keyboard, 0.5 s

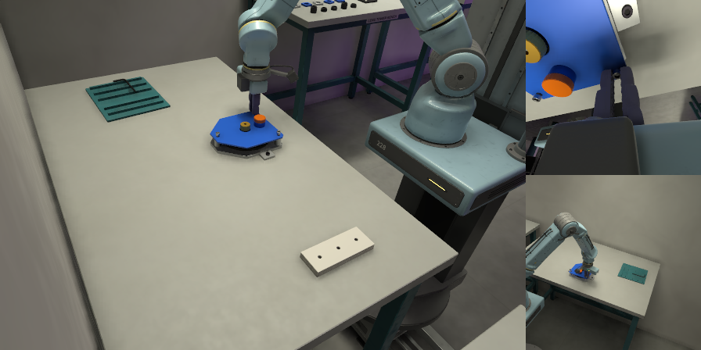R 8 494 890, 1 100 0, -39 0 92, 8. Base. Camera 543, 4 62 78, 100 -6 0

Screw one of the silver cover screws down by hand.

> a4 w1 i1 e64 x8
